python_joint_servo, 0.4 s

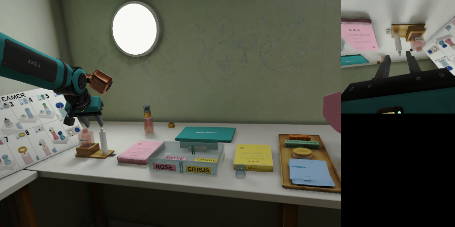R joints 49 -8 118 7 31 -10, 485 -474 915, 45 -44 -78, 69 72 0, 40. Camera -427 -98 1168, 75 -61 -25, -64 -76 -9
arm.servo_j([0.863, -0.137, 2.058, 0.119, 0.544, -0.177])
arm.gripper.move(0.040)

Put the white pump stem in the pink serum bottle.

arm.servo_j([0.857, -0.091, 2.034, 0.115, 0.521, -0.171])
